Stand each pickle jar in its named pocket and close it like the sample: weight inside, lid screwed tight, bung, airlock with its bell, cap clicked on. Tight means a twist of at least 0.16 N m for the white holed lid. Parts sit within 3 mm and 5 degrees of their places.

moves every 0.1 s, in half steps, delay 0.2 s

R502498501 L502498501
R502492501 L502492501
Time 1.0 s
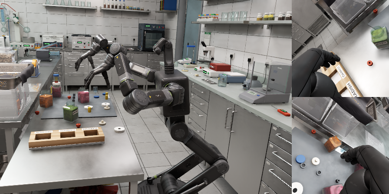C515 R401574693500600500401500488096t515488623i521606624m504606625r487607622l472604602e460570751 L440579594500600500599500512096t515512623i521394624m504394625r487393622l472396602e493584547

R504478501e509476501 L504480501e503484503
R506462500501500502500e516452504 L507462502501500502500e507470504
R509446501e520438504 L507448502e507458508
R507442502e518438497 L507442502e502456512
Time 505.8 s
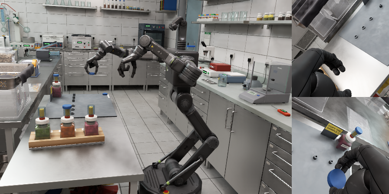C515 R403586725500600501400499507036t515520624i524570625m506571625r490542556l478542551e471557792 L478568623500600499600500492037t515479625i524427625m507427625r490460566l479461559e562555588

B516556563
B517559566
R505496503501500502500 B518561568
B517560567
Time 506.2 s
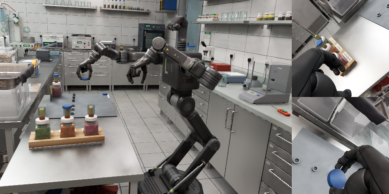C515 R403586672499600501401500489036t515520624i524570625m506571625r490542556l478542551e459557752 L495568585500600499599500510037t515479625i524427625m507427625r490460566l479461559e583555567

B517559565
B516556562
B515551558
B514546553
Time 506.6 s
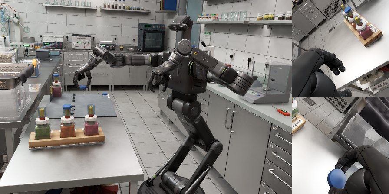C515 R413586621499600501404499471036t515520624i524570625m506571625r490542556l478542551e453557703 L519568550500600500596500527037t515479625i524427625m507427625r490460566l479461559e612555546

B513541546
B511533537
B509525528
B506517519
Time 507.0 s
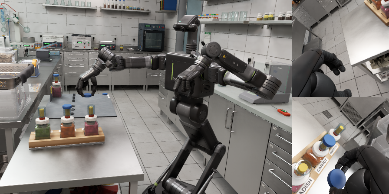C515 R431585573498600501411499455036t515520624i524570625m506571625r490542556l478542551e455557665 L548568523500600500590500544037t515479625i524427625m507427625r490460566l479461559e637555535

B503509509
hold
hold
hold
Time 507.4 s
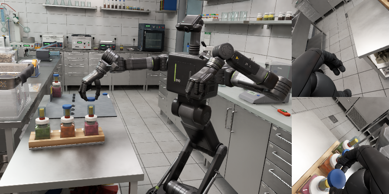C515 R437585560498600501413499451036t515520624i524570625m506571625r490542556l478542551e458557650 L556568515500600500588500548037t515479625i524427625m507427625r490460566l479461559e647555531

hold
hold
hold
hold
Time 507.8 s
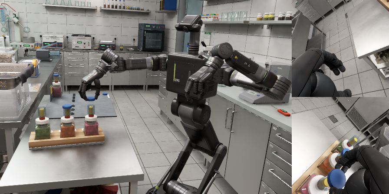C515 R437585561498600501413499451036t515520624i524570625m506571625r490542556l478542551e458557650 L556568516500600499588500548037t515479625i524427625m507427625r490460566l479461559e647555531

hold
hold
hold
hold
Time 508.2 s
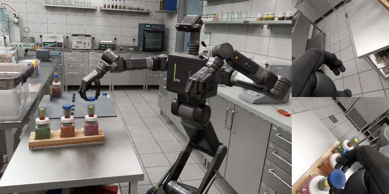C515 R437585561498600501413499451036t515520624i524570625m506571625r490542556l478542551e458557650 L556568516500600499588500548037t515479625i524427625m507427625r490460566l479461559e647555531

hold
hold
hold
hold
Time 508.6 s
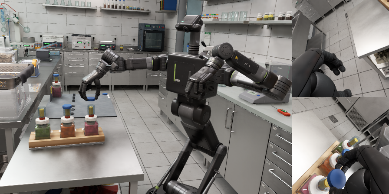C515 R437585561498600501413499451036t515520624i524570625m506571625r490542556l478542551e458557650 L556568516500600499588500548037t515479625i524427625m507427625r490460566l479461559e647555531

hold
hold
hold
hold
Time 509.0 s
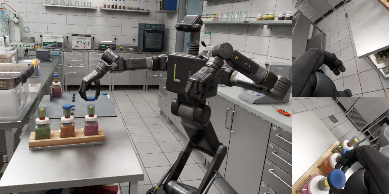C515 R437585561498600501413499451036t515520624i524570625m506571625r490542556l478542551e458557650 L556568516500600499588500548037t515479625i524427625m507427625r490460566l479461559e647555531

hold
R503508503
R506518505500498500500t502515497m500492497r499501500
R506518505
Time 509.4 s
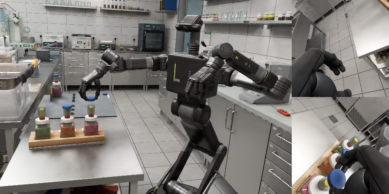C515 R437585561498600501413499451036t515520624i524570625m506571625r490542556l478542551e458557650 L556568516500600499588500548037t515479625i524427625m507427625r490460566l479461559e647555531

hold
hold
hold
hold
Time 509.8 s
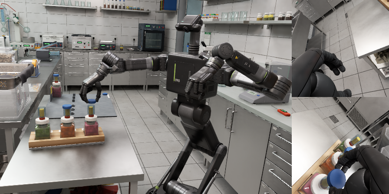C515 R438588561498600501413499450035t516520624i524570625m506570625r489543556l478542551e458559651 L556568516500600499588500548037t515479625i524427625m507427625r490460566l479461559e647555531

hold
hold
hold
hold
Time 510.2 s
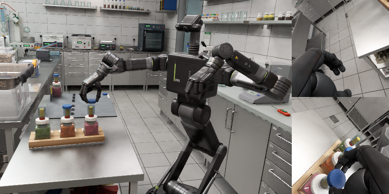C515 R438588561498600501413499450035t516520624i524570625m506570625r489543556l478542551e458559651 L556568516500600499588500548037t515479625i524427625m507427625r490460566l479461559e647555531

hold
hold
Rt500515497
hold
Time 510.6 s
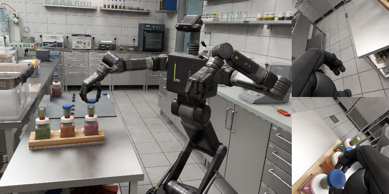C515 R438588561498600501413499450036t516520624i524570625m506570625r489543556l478542551e458559651 L556568516500600499588500548037t515479625i524427625m507427625r490460566l479461559e647555531

hold
hold
hold
hold
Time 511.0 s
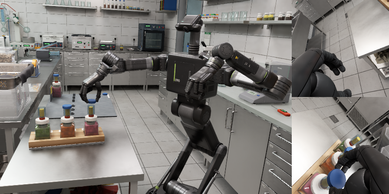C515 R438588561498600501413499450036t516520624i524570625m506570625r489543556l478542551e458559651 L556568516500600499588500548037t515479625i524427625m507427625r490460566l479461559e647555531

hold
R502502499509500503500
R503508497521500508500
R505512494527500513500
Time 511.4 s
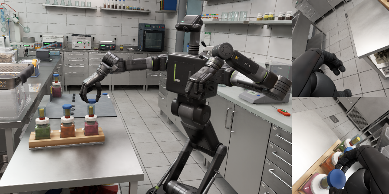C515 R438588561498600501413499450036t516520624i524570625m506570625r489543556l478542551e458559651 L556568516500600499588500548037t515479625i524427625m507427625r490460566l479461559e647555531

R505510494526500515500
R502506499516500510500
R498502507
R495500510
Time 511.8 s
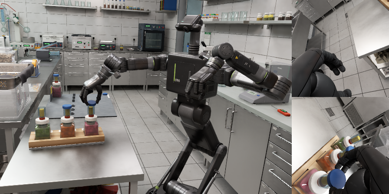C515 R438591560491598516413501450036t516520624i524570625m506570625r489543556l478542551e462556643 L556568516500600499588500548037t515479625i524427625m507427625r490460566l479461559e647555531

R497500509
R499500509493500496500t499516497
R498500507488500493500
R497500509480500489500
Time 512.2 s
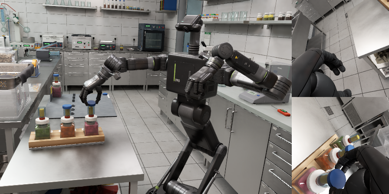C515 R437591561490598519413500450036t516520624i524570625m506570625r489543556l478542551e462556643 L556568516500600499588500548037t515479625i524427625m507427625r490460566l479461559e647555531

R497502509477500486500
R497502509479500486500
R499502504482500489500
R501502502
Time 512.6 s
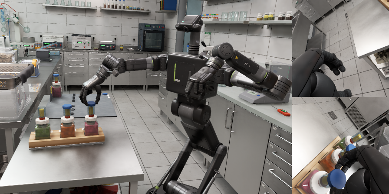C515 R437592562497600506413500450035t514520624i524570625m506571625r489543556l478542551e459559649 L556568516500600499588500548037t515479625i524427625m507427625r490460566l479461559e647555531

Rt502516497i498493499
R501502502
hold
hold
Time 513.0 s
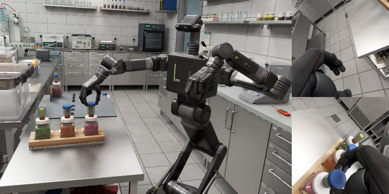C515 R437592561501600500413500450036t514520624i523570625m506571625r489543556l478542551e457561652 L556568516500600499588500548037t515479625i524427625m507427625r490460566l479461559e647555531

hold
hold
hold
hold
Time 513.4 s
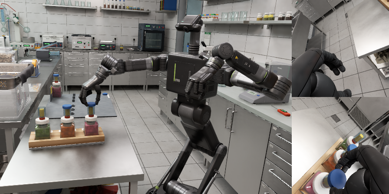C515 R437593561500600500413500450036t515520624i523570626m506571625r489543556l478542551e457561652 L556568516500600499588500548037t515479625i524427625m507427625r490460566l479461559e647555531

hold
hold
hold
hold
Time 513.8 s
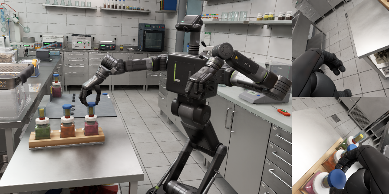C515 R437593561500600500413500450036t515520624i523570626m506571625r489543556l478542551e457561652 L556568516500600499588500548037t515479625i524427625m507427625r490460566l479461559e647555531

hold
hold
R501504504
R501506504502500499500t502520495i499490497m500491497
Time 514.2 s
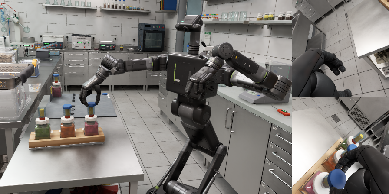C515 R437593561500600500413500450036t515520624i523570626m506570625r489543556l478542551e457561652 L556568516500600499588500548037t515479625i524427625m507427625r490460566l479461559e647555531

R501510502t502521495m500490497
R501512502t502522495
R501512502
R501514504
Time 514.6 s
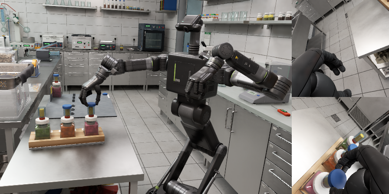C515 R437593561500600500413500450035t515520624i523569625m506570624r489543556l478542551e458561652 L556568516500600499588500548037t515479625i524427625m507427625r490460566l479461559e647555531

hold
R501512504
R501508504
R501502504
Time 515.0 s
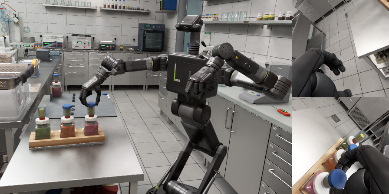C515 R437593561500600500413500450035t515520624i523569625m506570624r489543556l478542551e458561652 L556568516500600499588500548037t515479625i524427625m507427625r490460566l479461559e647555531

R501498502
R501494502
hold
R501494504
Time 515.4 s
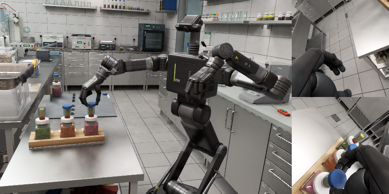C515 R437593561500600500413501450035t515520624i523569625m506570624r489543556l478542551e458561652 L556568516500600499588500548037t515479625i524427625m507427625r490460566l479461559e647555531

hold
hold
hold
hold
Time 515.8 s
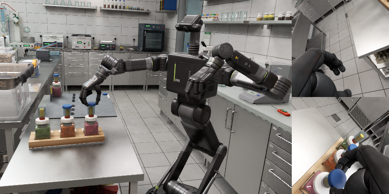C515 R437593561501600501413501450035t515520624i523569625m506570625r489543556l478542551e458560652 L556568516500600499588500548037t515479625i524427625m507427625r490460566l479461559e647555531

hold
hold
hold
hold
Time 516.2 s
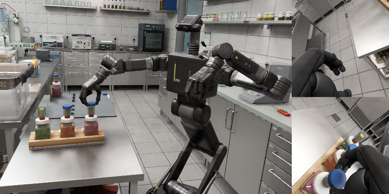C515 R437592561501600501413501450035t515520624i523569625m506570625r489543556l478542551e458560652 L556568516500600499588500548037t515479625i524427625m507427625r490460566l479461559e647555531

hold
hold
hold
hold
hold
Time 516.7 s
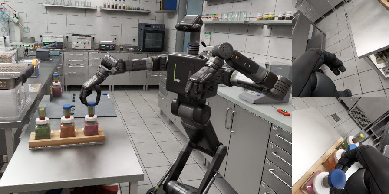C515 R437592561501600501413501450035t515520624i523569625m506570625r489543556l478542551e458560652 L556568516500600499588500548037t515479625i524427625m507427625r490460566l479461559e647555531

hold
hold
hold
hold
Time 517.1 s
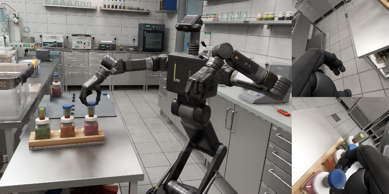C515 R437592561501600501413501450035t515520624i523569625m506570625r489543556l478542551e458560652 L556568516500600499588500548037t515479625i524427625m507427625r490460566l479461559e647555531

hold
hold
hold
hold
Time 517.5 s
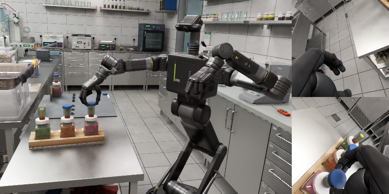C515 R437592561501600501413501450035t515520624i523569625m506570625r489543556l478542551e458560652 L556568516500600499588500548037t515479625i524427625m507427625r490460566l479461559e647555531

R499502502504500501500
R499506502511500501500
R500510500
R501514502
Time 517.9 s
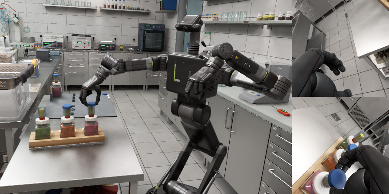C515 R437593561500600503413502450035t515520624i523569625m506570625r489543556l478542551e458560651 L556568516500600499588500548037t515479625i524427625m507427625r490460566l479461559e647555531

R499516504
R499518504
hold
hold
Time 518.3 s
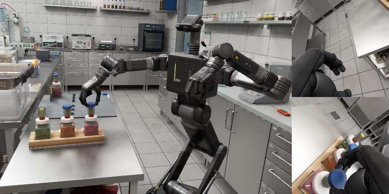C515 R437594561500600505413502450035t515519624i523569625m506570624r489543556l478542551e459560650 L556568516500600499588500548037t515479625i524427625m507427625r490460566l479461559e647555531

R501508504
R501500504
R499496504
R499492504
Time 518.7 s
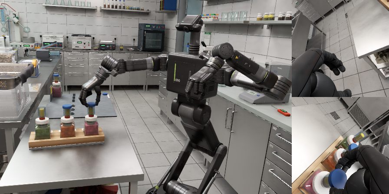C515 R437594561499600505413502450035t515519624i523569625m506570624r489543556l478542551e459560650 L556568516500600499588500548037t515479625i524427625m507427625r490460566l479461559e647555531

hold
R501494504
Rt503522495i499491499
hold
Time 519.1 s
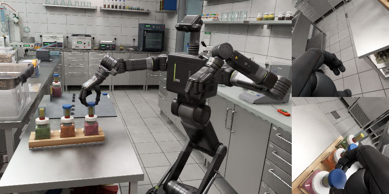C515 R437593561500600505413503450035t515520624i523569625m506570625r489543556l478542551e458559649 L556568516500600499588500548037t515479625i524427625m507427625r490460566l479461559e647555531

hold
hold
hold
hold
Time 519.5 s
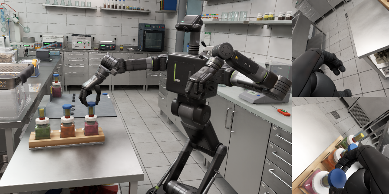C515 R437593561500600505413503450035t516520624i523570626m506570625r489543556l478542551e458559650 L556568516500600499588500548037t515479625i524427625m507427625r490460566l479461559e647555531

hold
hold
hold
hold
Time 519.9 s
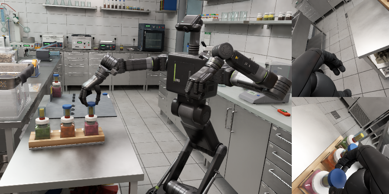C515 R437593561500600505413503450035t516520624i523570626m506570625r489543556l478542551e458559650 L556568516500600499588500548037t515479625i524427625m507427625r490460566l479461559e647555531

hold
hold
Rt500521494i499490497
hold
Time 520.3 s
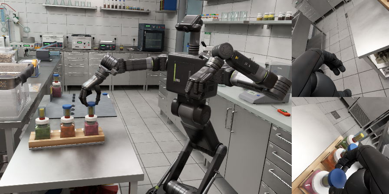C515 R437593561500600505413503450035t516520624i523570626m506570625r489543556l478542551e458559650 L556568516500600499588500548037t515479625i524427625m507427625r490460566l479461559e647555531

hold
hold
hold
hold
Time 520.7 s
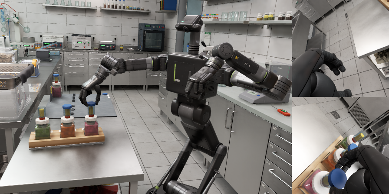C515 R437593561500600505413503450035t515520624i524570625m506571625r489543556l478542551e458559650 L556568516500600499588500548037t515479625i524427625m507427625r490460566l479461559e647555531

hold
hold
hold
R499500504496500499500
